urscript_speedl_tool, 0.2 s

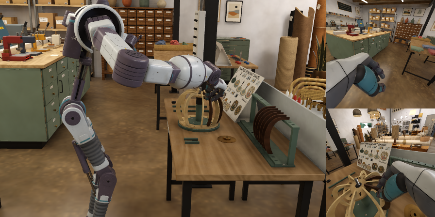R 254 429 1659, -25 80 54, 89 -2 45, 0, tips 22 45 154, 30 66 154, 6 65 153. L -213 376 2609, 41 79 46, 70 5 -71, 14, tips 22 -41 153, 34 -75 155, 9 -75 154. Base. Camera 1437, 1 29 96, 100 -2 0

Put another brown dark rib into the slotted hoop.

speedl(in_tool([-0.009, 0.000, 0.011, 0.00, 0.00, 0.00]), a=5) # right
rq_move(255) # right
set_thumb([0.000, 0.000, 0.000]) # right
set_index([0.000, 0.000, 0.000]) # right
set_middle([0.000, 0.000, 0.000]) # right
speedl(in_tool([0.000, 0.000, 0.000, 0.00, 0.00, 0.00]), a=5) # left
rq_move(226) # left
set_thumb([0.000, 0.000, 0.000]) # left
set_index([0.000, 0.000, 0.000]) # left
set_middle([0.000, 0.000, 0.000]) # left
set_base([0.000, 0.000, 0.00])
